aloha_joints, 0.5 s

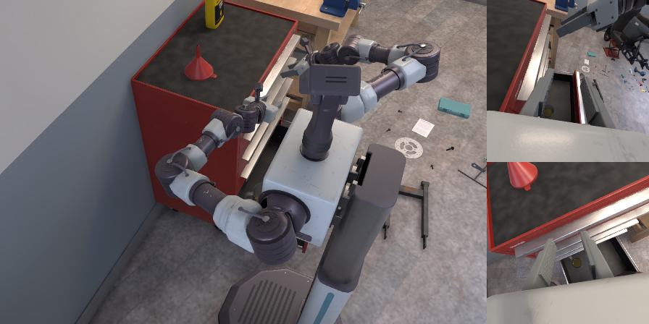R joints 74 132 -91 125 -26 -3 -86, 297 -596 1034, 73 -15 -66, -20 -98 0, 44. L joints 72 -16 -89 95 -27 -20 -101, 281 -411 1042, -11 -91 -39, -99 12 0, 48. Torso joints 740. Camera -25 687 2093, 22 -59 -78, -92 -39 4
[1.254, -0.281, -1.555, 1.658, -0.464, -0.350, -1.754, 0.46, 1.298, 2.300, -1.581, 2.186, -0.448, -0.056, -1.493, 0.43, 0.740]

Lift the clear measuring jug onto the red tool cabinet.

[1.249, -0.280, -1.560, 1.656, -0.457, -0.350, -1.761, 0.46, 1.305, 2.300, -1.596, 2.187, -0.441, -0.062, -1.502, 0.43, 0.686]
